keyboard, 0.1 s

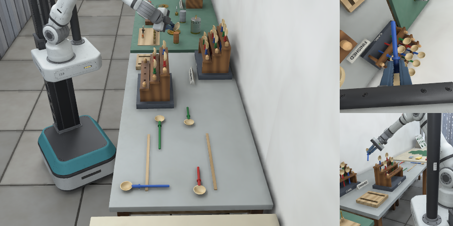R 12 804 1809, 55 62 55, 24 -75 61, 10. Base. Camera 1969, 0 60 80, 100 0 0

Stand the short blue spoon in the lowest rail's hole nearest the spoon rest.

> a10 r4 s15 k2 q1 l4 x10
